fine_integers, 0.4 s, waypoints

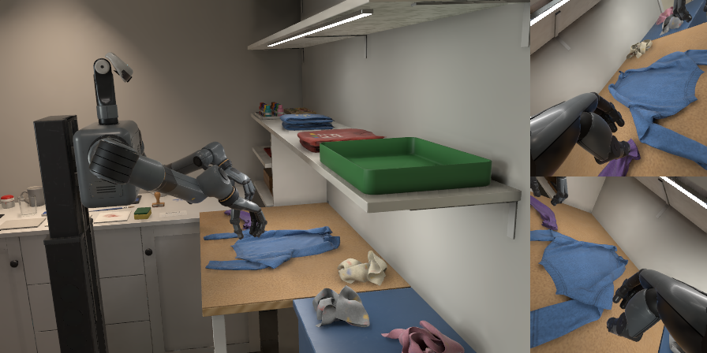R 462 -206 963, 3 2 -100, 91 41 4, 26, tips 17 25 123, 25 68 125, 6 68 125, -15 69 121. L 483 192 957, 4 -1 -100, -89 46 -4, 26, tips 16 -25 124, 25 -68 124, 6 -68 124, -15 -69 121. Base. Camera 320 -1634 1463, 14 97 -22, 99 -15 -4
46220,-20551,96284,17015,26204,524,2633,1716,2532,12341,2546,6832,12458,560,6799,12457,-1452,6852,12060,48274,19226,95671,-16126,26622,-466,2621,1634,-2535,12382,2546,-6826,12445,560,-6785,12436,-1453,-6867,12054,0,0,0

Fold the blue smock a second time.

45192,-18880,96508,16271,26591,596,2643,1726,2527,12340,2508,6832,12458,560,6794,12460,-1475,6808,12102,46957,19554,95772,-16054,26768,-217,2569,1644,-2532,12380,2541,-6794,12412,560,-6780,12438,-1486,-6867,12051,12,0,1
